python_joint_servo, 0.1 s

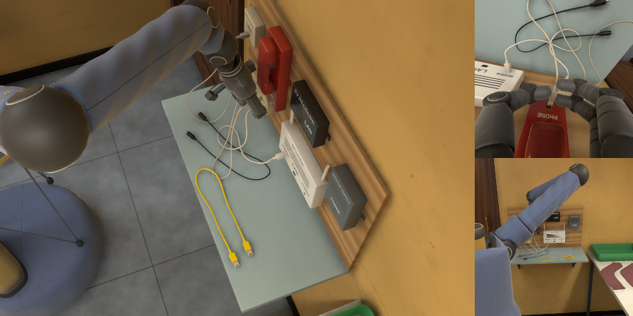R joints 10 127 -17 121 -53 13 52, 565 -668 166, 30 -11 -95, 32 95 0, 6, tips 0 -16 159, 15 13 160, -15 13 161. Torso joints 567. Base. Camera -102 -1177 1238, 41 34 -85, 64 -77 0
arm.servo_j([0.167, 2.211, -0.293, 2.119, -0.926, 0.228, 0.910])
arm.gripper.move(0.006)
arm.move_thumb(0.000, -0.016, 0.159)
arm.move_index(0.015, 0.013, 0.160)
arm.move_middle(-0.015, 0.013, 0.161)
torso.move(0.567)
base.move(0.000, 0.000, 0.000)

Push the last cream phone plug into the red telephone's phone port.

arm.servo_j([0.142, 2.207, -0.278, 2.094, -0.925, 0.233, 0.900])
arm.gripper.move(0.000)
arm.move_thumb(0.000, -0.011, 0.157)
arm.move_index(0.015, 0.010, 0.159)
arm.move_middle(-0.015, 0.009, 0.159)
